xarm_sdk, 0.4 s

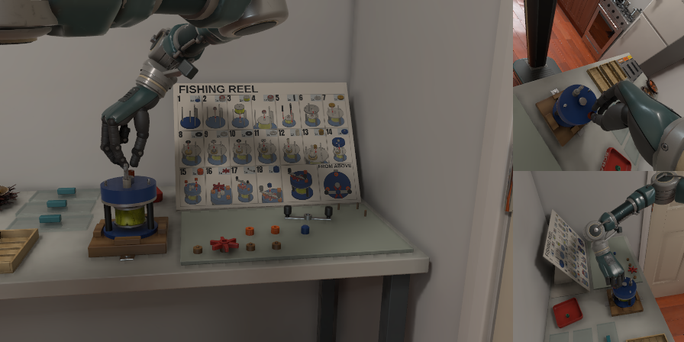R 542 -212 144, 0 -1 -100, -45 89 -1, 3, tips 15 39 124, 21 57 126, 4 56 125, -10 40 66, -21 40 59. Base. Camera -369 -321 361, 96 -14 -26, -14 -99 1
arm.set_servo_cartesian([541.9, -212.3, 144.1, -179.6, -0.1, -153.5])
arm.set_gripper_position(23)
arm.move_thumb(15.1, 38.6, 124.4)
arm.move_index(21.2, 56.7, 125.5)
arm.move_middle(4.5, 55.6, 124.8)
arm.move_ring(-9.8, 40.2, 65.9)
arm.move_little(-21.1, 39.6, 59.1)
base.move(0.0, 0.0, 0.0)

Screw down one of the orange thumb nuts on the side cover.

arm.set_servo_cartesian([543.1, -213.4, 145.8, -179.7, -0.4, -95.4])
arm.set_gripper_position(28)
arm.move_thumb(15.1, 38.7, 124.3)
arm.move_index(20.8, 56.9, 125.6)
arm.move_middle(4.8, 55.2, 124.4)
arm.move_ring(-9.9, 40.2, 65.2)
arm.move_little(-20.9, 39.6, 59.1)
